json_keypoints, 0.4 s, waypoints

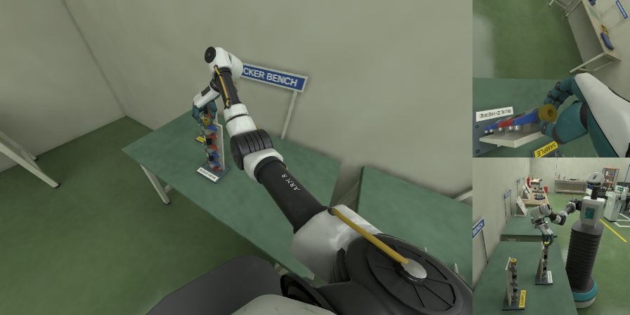R 653 -186 334, 10 -2 -99, 18 98 0, 24, tips 15 27 124, 24 66 125, 6 65 125, -10 40 61, -21 39 55. Base. Head -26 44. Camera 87 -40 702, 62 -32 -72, -44 -90 2
{"arm": {"points": [641.0, -183.6, 452.9, 649.1, -207.2, 333.6, 656.8, -164.3, 333.5], "thumb": [15.4, 26.8, 123.9], "index": [23.7, 66.0, 125.0], "middle": [6.2, 65.0, 125.0], "ring": [-9.7, 40.1, 61.4], "little": [-20.6, 39.4, 55.4]}, "base": [0.0, 0.0, 0.000], "head": [-0.459, 0.762]}

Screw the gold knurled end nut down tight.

{"arm": {"points": [645.9, -179.5, 453.0, 642.9, -196.9, 333.4, 662.8, -174.9, 333.4], "thumb": [17.3, 47.3, 117.7], "index": [21.9, 55.4, 122.1], "middle": [5.9, 55.1, 121.3], "ring": [-9.7, 40.1, 58.4], "little": [-20.6, 39.4, 53.5]}, "base": [0.0, 0.2, 0.000], "head": [-0.457, 0.762]}
